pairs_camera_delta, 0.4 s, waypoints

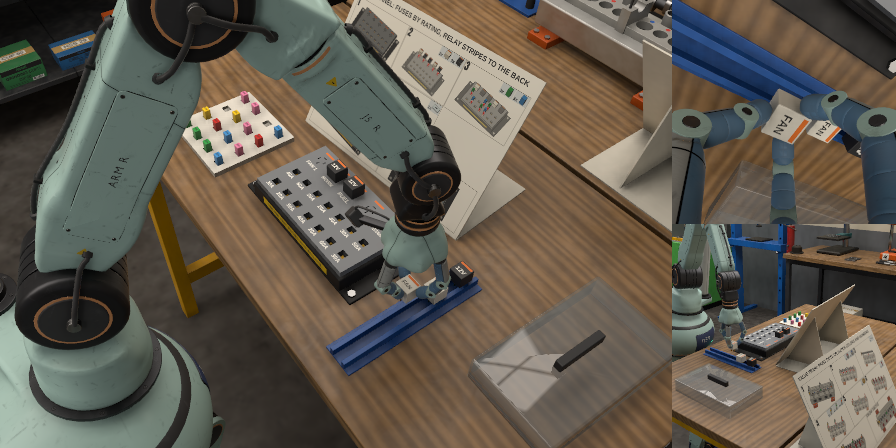R 109 92 955, 1 65 76, 82 -44 37, 25, tips 0 -19 145, 21 10 146, -18 9 146. Base. Camera 861, 0 -66 -76

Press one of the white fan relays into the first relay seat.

position x=-32 y=-89 z=+5 rotation rx=-0.1 ry=-0.1 rz=+0.1 grip=-15 thumb thumb_x=+0 thumb_y=+12 thumb_z=-6 index index_x=-19 index_y=-9 index_z=-9 middle middle_x=+19 middle_y=-9 middle_z=-9 | base forward=-1 left=+0 turn_left=+0.0
